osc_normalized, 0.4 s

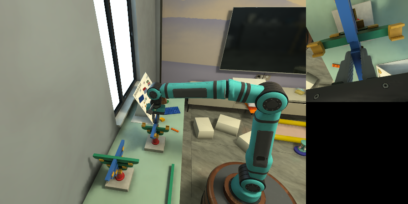R 702 -22 941, 0 0 -100, 99 11 0, 15. Camera 467 758 1639, 25 -79 -56, -95 -30 -2

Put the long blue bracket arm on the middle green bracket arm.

[-0.003, 0.004, -0.032, 0.000, 0.000, 0.000, 0.85]
